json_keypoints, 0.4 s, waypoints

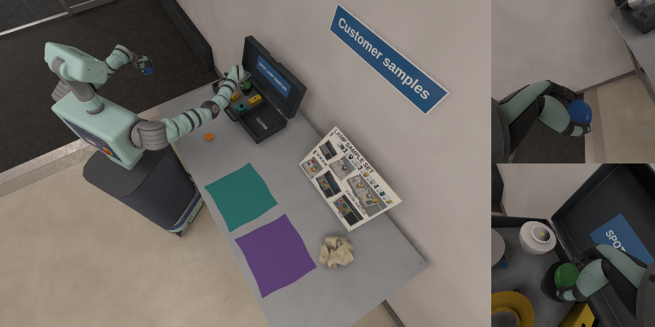R 712 -282 100, 0 0 -100, 100 -9 0, 44, tips 13 10 104, 18 67 105, 3 68 105. L 480 252 171, 0 0 -100, -100 -1 0, 45, tips 13 -11 105, 18 -67 105, 3 -69 106. Base. Camera -217 -814 1207, 37 22 -90, 48 -88 -2
{"right": {"points": [712.8, -282.2, 220.4, 680.4, -279.5, 100.5, 744.4, -285.2, 100.3], "thumb": [12.7, 10.4, 104.3], "index": [17.9, 66.6, 105.0], "middle": [3.3, 67.9, 105.2]}, "left": {"points": [479.8, 252.0, 291.2, 447.9, 251.8, 171.1, 512.5, 252.2, 171.3], "thumb": [13.3, -10.8, 104.7], "index": [17.9, -67.3, 105.4], "middle": [3.3, -68.7, 105.5]}, "base": [0.0, 0.0, 0.000]}

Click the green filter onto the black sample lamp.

{"right": {"points": [714.1, -282.9, 217.8, 688.2, -281.5, 98.0, 737.3, -285.9, 97.5], "thumb": [14.0, 28.1, 101.9], "index": [17.7, 56.1, 104.1], "middle": [3.6, 61.4, 104.1]}, "left": {"points": [480.1, 252.1, 291.1, 455.7, 252.0, 171.0, 505.1, 252.3, 171.1], "thumb": [13.3, -27.9, 101.7], "index": [17.3, -56.6, 104.2], "middle": [3.0, -62.7, 104.5]}, "base": [0.1, 0.1, 0.000]}
